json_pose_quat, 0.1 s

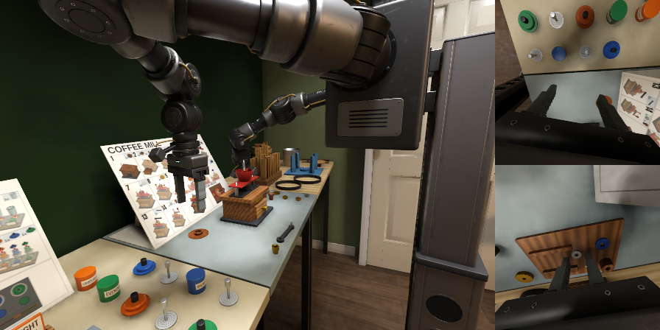R 637 -205 879, 6 -32 -95, 98 19 0, 28. L 408 350 1031, 0 0 -100, 99 -11 0, 76. Base. Camera -33 698 1227, 58 -79 -19, -81 -59 -4
{"right": {"position": [0.637, -0.205, 0.879], "rotation": [0.128, 0.627, 0.762, -0.104], "gripper": 0.028}, "left": {"position": [0.408, 0.350, 1.031], "rotation": [0.001, 0.744, 0.668, -0.001], "gripper": 0.076}, "base": [0.000, 0.000, 0.000]}

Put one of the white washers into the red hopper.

{"right": {"position": [0.636, -0.206, 0.872], "rotation": [0.128, 0.627, 0.761, -0.104]}}
